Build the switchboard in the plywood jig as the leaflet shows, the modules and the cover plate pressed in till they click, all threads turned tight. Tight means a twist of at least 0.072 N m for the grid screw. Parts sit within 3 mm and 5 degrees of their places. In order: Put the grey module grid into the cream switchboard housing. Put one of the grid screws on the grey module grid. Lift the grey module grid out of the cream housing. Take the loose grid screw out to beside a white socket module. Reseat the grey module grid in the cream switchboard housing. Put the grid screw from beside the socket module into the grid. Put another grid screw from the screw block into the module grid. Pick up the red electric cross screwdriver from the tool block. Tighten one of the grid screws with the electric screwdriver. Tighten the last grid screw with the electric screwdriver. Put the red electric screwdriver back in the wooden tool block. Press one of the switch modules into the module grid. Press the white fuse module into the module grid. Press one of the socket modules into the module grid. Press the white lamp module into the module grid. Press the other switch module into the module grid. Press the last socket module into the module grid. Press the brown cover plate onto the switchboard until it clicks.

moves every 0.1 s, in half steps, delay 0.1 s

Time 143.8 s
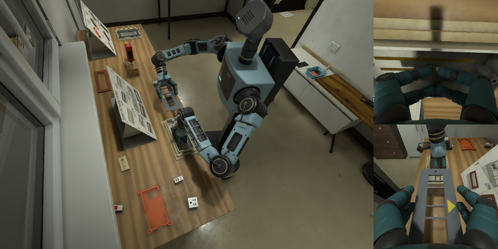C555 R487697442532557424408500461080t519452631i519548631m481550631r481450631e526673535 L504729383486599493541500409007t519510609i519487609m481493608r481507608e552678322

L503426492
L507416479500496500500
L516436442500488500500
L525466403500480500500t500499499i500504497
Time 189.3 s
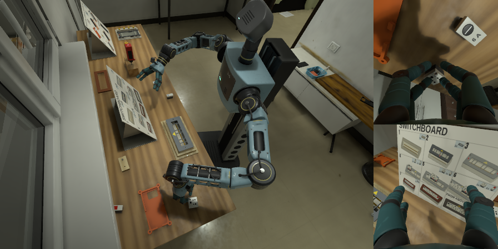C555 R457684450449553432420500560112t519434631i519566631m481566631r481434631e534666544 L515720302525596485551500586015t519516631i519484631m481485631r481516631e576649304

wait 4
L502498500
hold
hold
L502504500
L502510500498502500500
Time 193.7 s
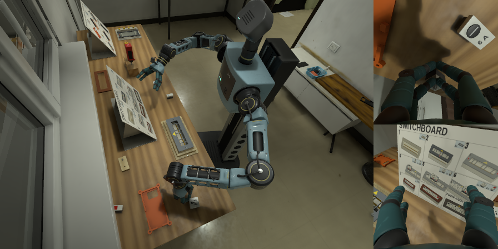C555 R457684450449553432420500560112t519434631i519566631m481566631r481434631e534666544 L516724302525596484552500585000t519507631i519494631m481494630r481507630e575650304

L502462502
L502474502
hold
hold
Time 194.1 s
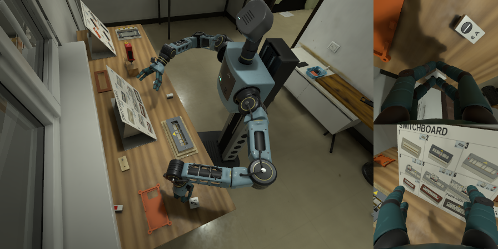C555 R457684450449553432420500560112t519434631i519566631m481566631r481434631e534666544 L515718302525596484552500585000t519507631i519494631m481494630r481507630e576648304

hold
L502498500
hold
Lt500501500i500501500m500501500r500500501
Lt500515505i500485505m500486505r500514505
Lt500537506i500465506m500463506r500529506
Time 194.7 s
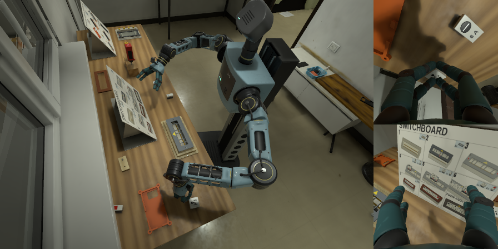C555 R457684450449553432420500560112t519434631i519566631m481566631r481434631e534666544 L516717302525596484552500585000t519508631i519494631m481493631r481508631e576648304

Lt500547502i500450502m500455503r500550502
Lt500542497i500451497m500460500r500547498
Lt500527494i500467494m500467494r500535494
Lt500514496r500519495
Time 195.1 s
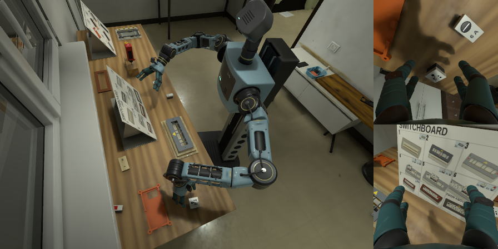C555 R457684450449553432420500560112t519434631i519566631m481566631r481434631e534666544 L516717302525596484552500585095t519557634i519445635m481450636r481553635e576648304

hold
Li500497499
L502498500502504500500t500489500i500511500m500511500r500489500
L506498501504512501500m500512500
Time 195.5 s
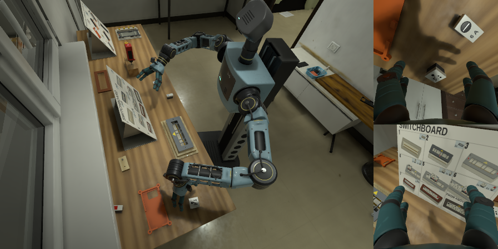C555 R457684450449553432420500560112t519434631i519566631m481566631r481434631e534666544 L516717302525596484552500585112t519565631i519435631m481435631r481566631e576648304

L510498499506524503500t500489500i500511500m500512500r500489500
L514500500508534503500t500490499i500510499m500510499r500490499
L516500498509542505500t500489499i500510499m500511499r500490499
L516500498511544506500t500489495i500510497m500511494r500490497
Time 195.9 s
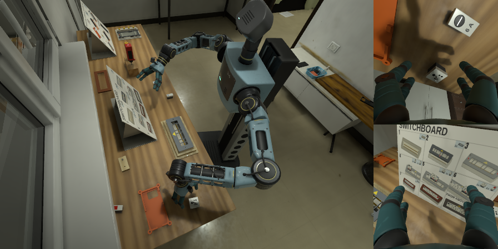C555 R457684450449553432420500560112t519434631i519566631m481566631r481434631e534666544 L517718302522596485564498577085t519550631i519449631m481450631r481552631e578646303

L516498498511546506500t500487487i500511490m500512488r500489490
L516498498511546506500t500484482i500515484m500517482r500485484
L516498498511546506500t500487485i500515484m500514485r500484484
L516500498511546506500t500490490i500512487m500511489r500487487
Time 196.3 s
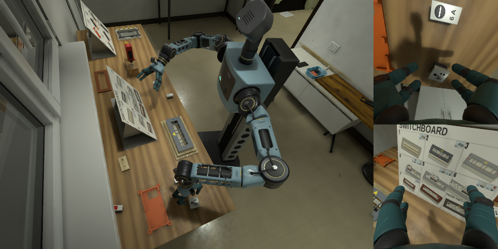C555 R457684450449553432420500560112t519434631i519566631m481566631r481434631e534666544 L519718302515598486582496558052t519532617i519464621m481466619r481536621e583642303

L518500498514548504500t500491495i500509491m500508493r500491491
L519500496514548504500t500496497i500508494m500507495r500492494
L517498496512546504500i500507497m500502498
L517498496511546506500t500498499i500503498m500502499r500498498
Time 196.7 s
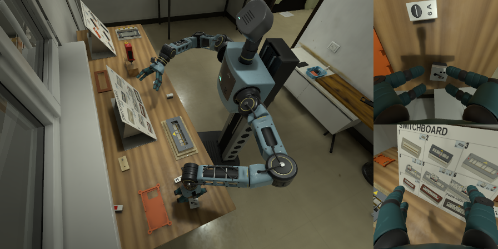C555 R457684450449553432420500560112t519434631i519566631m481566631r481434631e534666544 L522718301509599490594495533031t519523610i519476610m481477610r481524610e588637303

L516500498511546506500t500499499m500501499r500499499
L517500496511546506500t500497499i500502499m500504499r500497499
L516500498513546506500t500499500i500501500m500501500r500499500
L516498498513548506500t500498500i500503499m500503499r500498499
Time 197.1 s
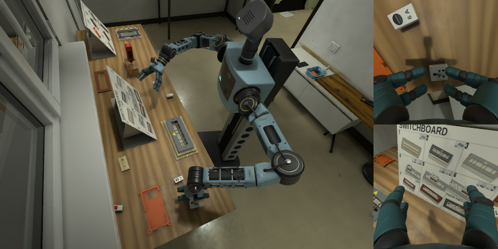C555 R457684450449553432420500560112t519434631i519566631m481566631r481434631e534666544 L524718300504600495600497507027t519521609i519478609m481478609r481522609e592633304

L517500496511548506500t500500501i500500501m500500501r500500501
L516500498511546506500
L517500496511546506500m500499500
L516500498511546506500
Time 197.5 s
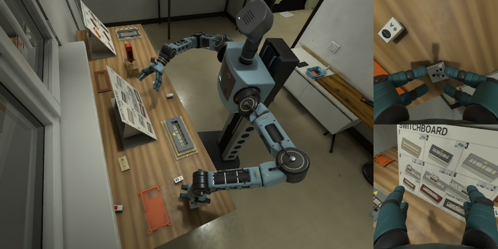C555 R457684450449553432420500560112t519434631i519566631m481566631r481434631e534666544 L526718300500600501598500480026t519521609i519479609m481479609r481521609e595630305

L515502496512544504500
L512506498510538503500
L510512499506528503500
L508516501i500500499
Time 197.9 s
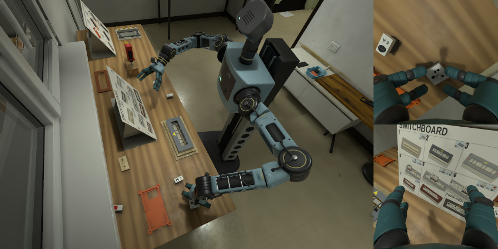C555 R457684450449553432420500560112t519434631i519566631m481566631r481434631e534666544 L528719300499600508590504457026t519521609i519479610m481479609r481521610e596629306

L504518501
L502518500
L502518500
L502516500500500500500
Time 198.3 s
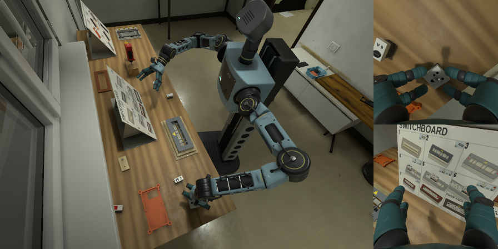C555 R457684450449553432420500560112t519434631i519566631m481566631r481434631e534666544 L529722300499600508588505453026t519521609i519479609m481479609r481521610e596630306

L502512502
hold
L502502502
hold
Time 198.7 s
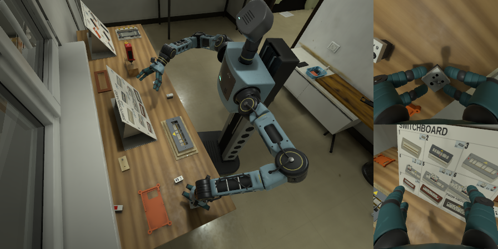C555 R457684450449553432420500560112t519434631i519566631m481566631r481434631e534666544 L529724300499600509588505453026t519521609i519479609m481479609r481521610e595630305

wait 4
L502500500500500498500t500499499i500501500m500501500r500498499
L504502499499498496500t500498499i500503499m500503499r500497498
L504504499t500499499i500501500m500501500r500499499
L504506499497498495500t500498499i500502499m500502499r500497499
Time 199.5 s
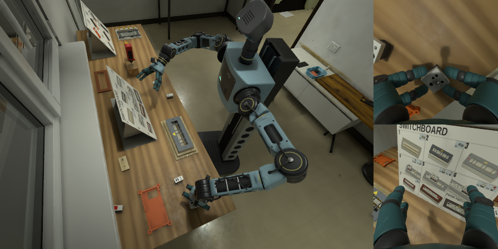C555 R457684450449553432420500560112t519434631i519566631m481566631r481434631e534666544 L529725299500600508588504454024t519520609i519480608m481480608r481520609e595631305

L504508499t500497501i500503501m500503501r500497501
L504508501t500499500i500502500m500502500r500498500
L502510500t500499500i500502500m500502500r500498500
L502510500t500499500
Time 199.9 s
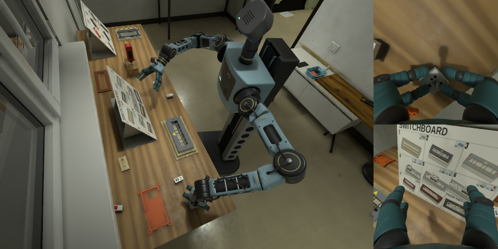C555 R457684450449553432420500560112t519434631i519566631m481566631r481434631e534666544 L530726299502600507589502454019t519518609i519482609m481482609r481517609e594632305

Lt500498499i500502499m500502499r500498499
Lt500499500i500501500m500501500r500499500
L502500502i500502499m500502499r500498499
Lt500500501i500500501m500500501r500501501
Lr500501501
hold
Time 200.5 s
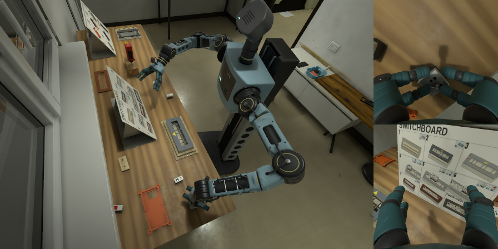C555 R457684450449553432420500560112t519434631i519566631m481566631r481434631e534666544 L530727299502600507589502454017t519517609i519484609m481483609r481516609e593632305

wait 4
Lt500495500i500505500m500505500r500495500
hold
Lt500495500i500505500m500505500r500495500
Lt500495500i500505500m500505500r500495500
Lt500495500i500505500m500499500r500499500
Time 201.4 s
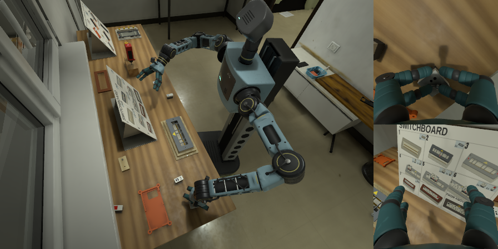C555 R457684450449553432420500560112t519434631i519566631m481566631r481434631e534666544 L530727299502600507589502454008t519512609i519488609m481487609r481512609e593632305

Lt500495500i500505500m500499500r500501500
Lt500495500i500505500r500501500
Lt500500499i500500499m500502499r500498499
Lt500499498i500502498m500504498r500495498
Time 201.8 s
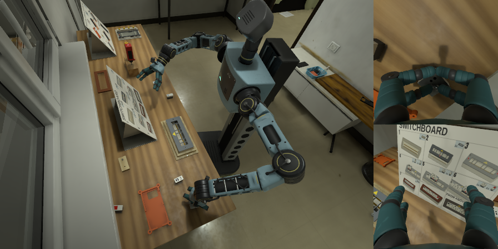C555 R457684450449553432420500560112t519434631i519566631m481566631r481434631e534666544 L530727299502600507589502454000t519506609i519492609m481487609r481512609e593632305

Lt500499498m500505498
Lt500498499
Li500502499
hold
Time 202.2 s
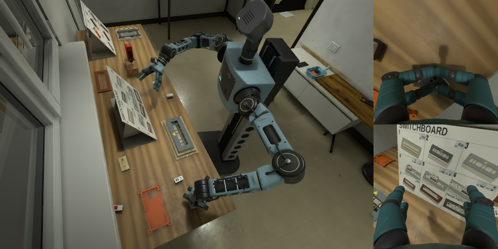C555 R457684450449553432420500560112t519434631i519566631m481566631r481434631e534666544 L530727299502600507589502454000t519506608i519493608m481488609r481510609e593632305

Lm500504498
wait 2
L502498502
L502494502500498500500
L500494502500492500500
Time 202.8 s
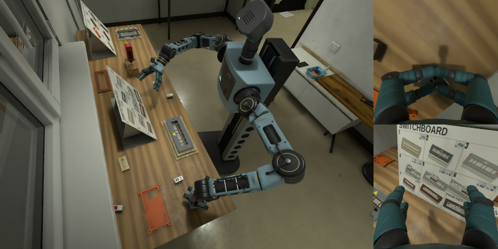C555 R457684450449553432420500560112t519434631i519566631m481566631r481434631e534666544 L530727299502600507589502454000t519506608i519493608m481487610r481510609e593632305

L498496502500484500500
L494498501500474500500
L492498503500464500500
L491498505500456500500
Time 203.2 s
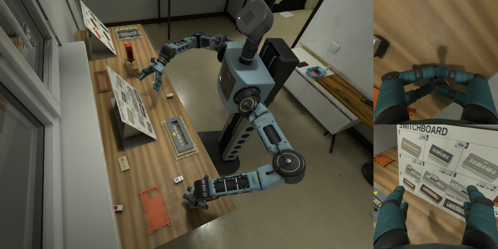C555 R457684450449553432420500560112t519434631i519566631m481566631r481434631e534666544 L529727299501600507592502461000t519506608i519493608m481487610r481510608e593632305

L491498505500452500500
L489498505500452500500
L490498503500450500500
L490498501500450500500
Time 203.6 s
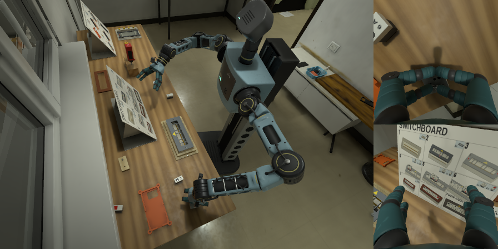C555 R457684450449553432420500560112t519434631i519566631m481566631r481434631e534666544 L527727300500600507599501486000t519506608i519493608m481487610r481510608e593632305

L490500501500450500500
L490498501500450502500
L490498501500452502500
L490498501500452502500
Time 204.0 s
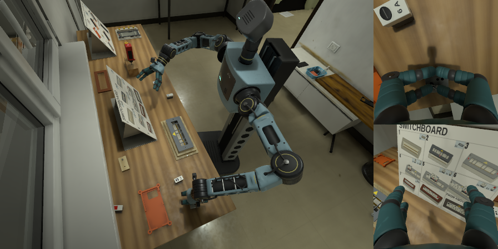C555 R457684450449553432420500560112t519434631i519566631m481566631r481434631e534666544 L525727300498600507599501514000t519506608i519493608m481487610r481509608e592633304

L488498500500452500500
L488500498500450500500
L490500499500450500500
L490500497500450500500
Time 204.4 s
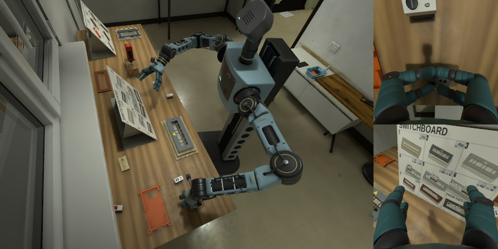C555 R457684450449553432420500560112t519434631i519566631m481566631r481434631e534666544 L523727299496600506591501541000t519506608i519493608m481487610r481509608e591634304

L490498497500450500500
L492498497500452500500
L492498497500452500500
L492498497500452500500
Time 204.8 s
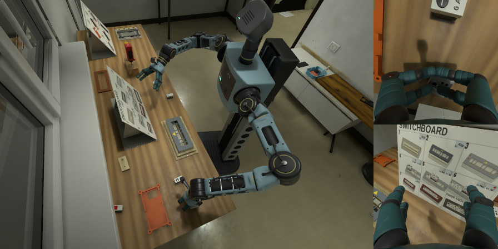C555 R457684450449553432420500560112t519434631i519566631m481566631r481434631e534666544 L521727299494600505576501565000t519506608i519493608m481487610r481509608e591634304

L493498495500450500500
L493500495498450500500
L493500495498450500500
L493500495500452502500
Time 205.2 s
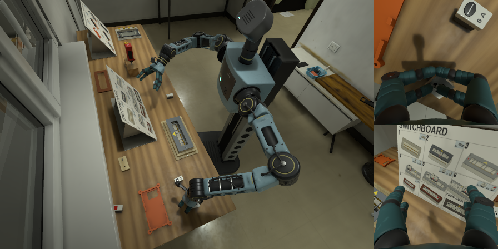C555 R457684450449553432420500560112t519434631i519566631m481566631r481434631e534666544 L520727298494600503554501584000t519506608i519493608m481487610r481509608e590635304

L495498495500452502500
L495498493500452500500
L497498494500450500500
L497498494500450500500
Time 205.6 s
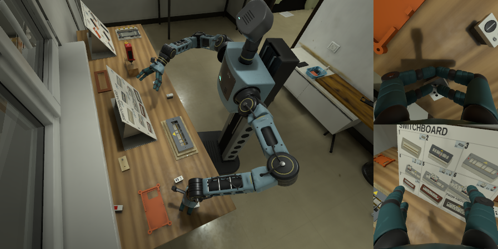C555 R457684450449553432420500560112t519434631i519566631m481566631r481434631e534666544 L518727297493600501529501596000t519506608i519493608m481487610r481509608e590635304

L497498494500450500500t500500499
L497498494498452500500
L497498494498454500500
L499498496500460500500t500499500
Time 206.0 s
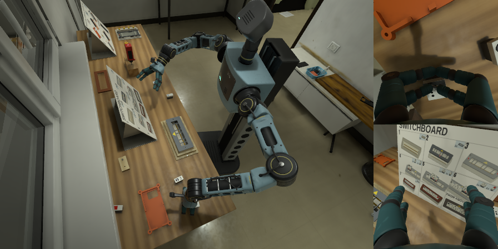C555 R457684450449553432420500560112t519434631i519566631m481566631r481434631e534666544 L518727295493600499501501600000t519506608i519493608m481487610r481509608e589636304

L500500498500468500500
L500500498500480500500
hold
hold
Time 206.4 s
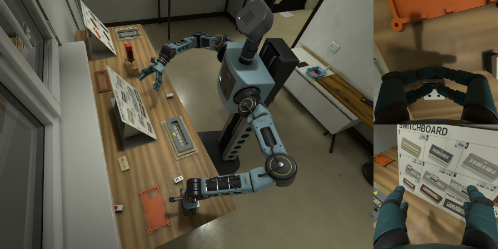C555 R457684450449553432420500560112t519434631i519566631m481566631r481434631e534666544 L517727294494600497481501598000t519506609i519493608m481487610r481509608e588637304

hold
hold
L502498502
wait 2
L502498502498498502500
L502498502496498499500
L502498502494500499500
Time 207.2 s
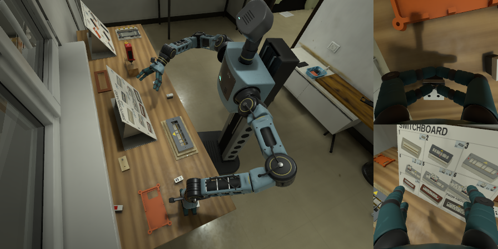C555 R457684450449553432420500560112t519434631i519566631m481566631r481434631e534666544 L517727294494600497480502598000t519506609i519493608m481487610r481509608e588637304

L500500502494500499500
L500500502494500499500
L500500500494500499500
L502498500494500499500
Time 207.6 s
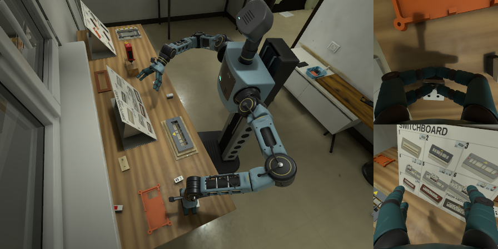C555 R457684450449553432420500560112t519434631i519566631m481566631r481434631e534666544 L517727294494600494479505598000t519506609i519493608m481487610r481509608e588637304

L502498500494500499500
L502500502494500499500
L502500502494500499500
L502500502494500499500
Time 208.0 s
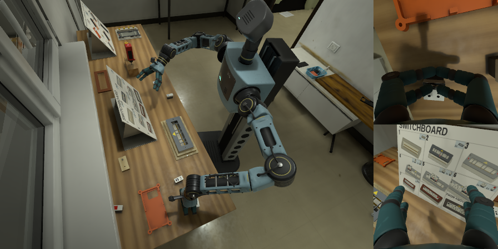C555 R457684450449553432420500560112t519434631i519566631m481566631r481434631e534666544 L517727294495599491479508598000t519506609i519493608m481487610r481509608e588637303

L502500502494500499500
hold
hold
hold
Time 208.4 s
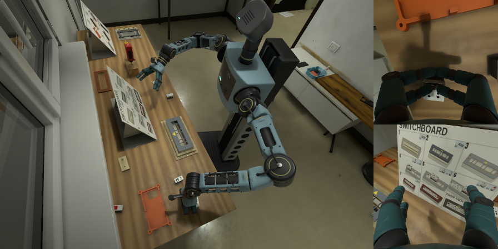C555 R457684450449553432420500560112t519434631i519566631m481566631r481434631e534666544 L517727294495599487479511597000t519506609i519493608m481487610r481509608e588637303

hold
Lt500500499i500501499m500504497r500499499
Lt500505500i500496500m500500498r500503500
Lt500510501i500491501m500496499r500507501
Lt500511501i500489501m500495499r500508501
Lm500495500r500507501
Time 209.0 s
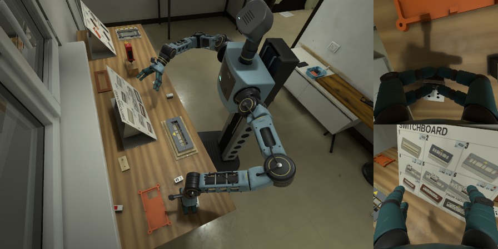C555 R457684450449553432420500560112t519434631i519566631m481566631r481434631e534666544 L517727294495599487479512597004t519511609i519490608m481487609r481512608e588637303

hold
hold
hold
hold
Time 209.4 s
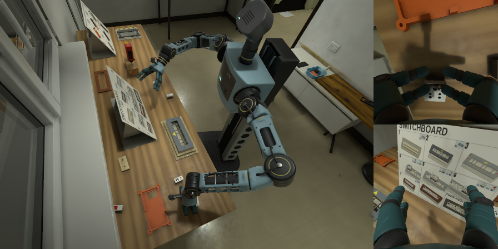C555 R457684450449553432420500560112t519434631i519566631m481566631r481434631e534666544 L517727294495599487479511597020t519518609i519482609m481482609r481518609e588637303

Lr500502501
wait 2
L500498500
hold
L502496500
L502496502
L502494502
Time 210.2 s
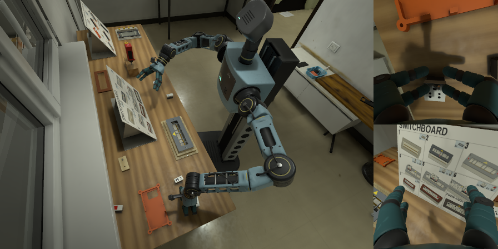C555 R457684450449553432420500560112t519434631i519566631m481566631r481434631e534666544 L517727294495599487479511597020t519518609i519482609m481482609r481519609e588637303

L502494502r500499500
L502488500
L502480500
L502468500
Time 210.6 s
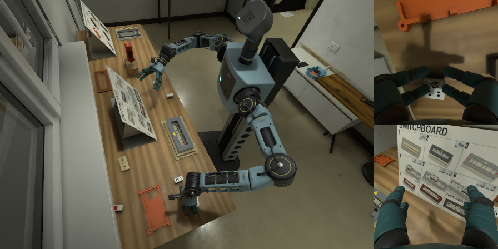C555 R457684450449553432420500560112t519434631i519566631m481566631r481434631e534666544 L517726294495599487479512597020t519518609i519482609m481482609r481519610e588637303

L502462502
L502468502
hold
hold
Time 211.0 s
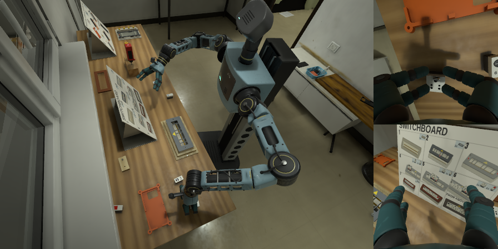C555 R457684450449553432420500560112t519434631i519566631m481566631r481434631e534666544 L517721294495599487479512597020t519518609i519482609m481482609r481518609e590635304

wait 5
Lt500501502i500498502m500498502r500501502
Lt500511513i500489513m500488513r500511513
Lt500527520i500471521m500471521r500529521
Lt500538519i500459519m500459519r500541519
